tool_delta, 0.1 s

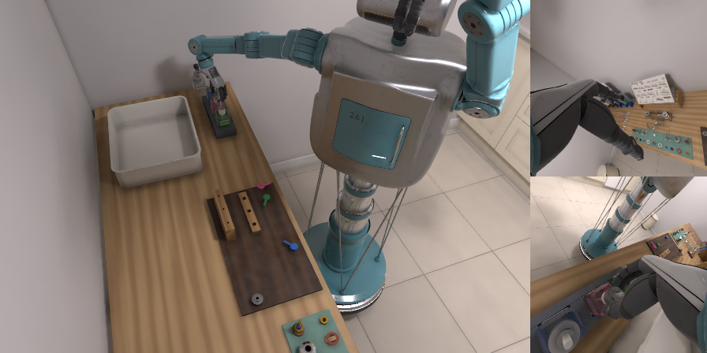R -206 1005 1358, -12 98 14, 63 19 -76, 42, tips 15 18 125, 24 75 126, 6 75 126. L 214 266 556, -9 98 -16, 46 19 87, 96, tips 15 12 123, 21 -106 124, 4 -106 125. Base. Camera 1133, 0 75 66, 100 0 0

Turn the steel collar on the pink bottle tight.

R501499500500500500493t500506500i500494500m500494500
